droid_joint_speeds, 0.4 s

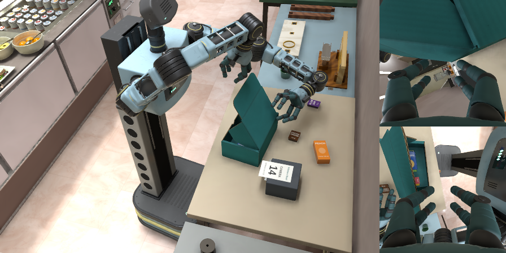R joints 136 5 -107 78 -28 97 66, 350 34 1118, -30 0 -96, -96 -1 30, 29, tips 18 -23 131, 19 22 131, -19 23 131, -19 -23 131. L joints 77 24 -91 37 -16 100 54, 525 87 941, -43 -88 -18, 39 0 -92, 50, tips 19 33 131, 19 -33 131, -19 -33 131, -19 33 131. Torso joints 627. Base. Camera 800 -978 1937, -40 60 -70, 88 47 -10

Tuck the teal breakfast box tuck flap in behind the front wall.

[-0.13, -0.03, -0.04, -0.02, -0.01, -0.02, -0.05, 0.74, 0.000, 0.000, 0.000, 0.000, 0.000, 0.000, 0.000, 0.000, 0.000, 0.000, 0.000, 0.000, 0.02, 0.06, -0.01, 0.34, -0.05, -0.23, 0.06, 0.10, 0.000, 0.058, 0.000, 0.000, -0.054, 0.000, 0.000, -0.057, 0.000, 0.000, 0.054, 0.000, 0.000, 0.000, 0.000, 0.000]
